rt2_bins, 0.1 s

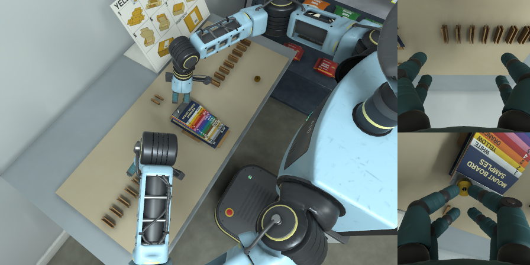R 506 -19 950, 10 5 -99, -51 86 0, 9, tips 19 -13 131, 19 13 130, -19 13 131, -19 -13 131. L 431 239 1019, 34 1 -94, -1 100 1, 98, tips 19 57 131, 19 -57 131, -19 -57 132, -19 57 131. Base. Camera 195 328 1674, 23 -34 -91, -83 -55 -1

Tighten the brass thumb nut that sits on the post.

0 128 125 128 128 128 86 230 128 128 128 128 128 128 128 128 128 128 128 128 128 128 128 128 128 128 30 128 128 128 128 128 128 128 128 128 128 128 128 128 128 128
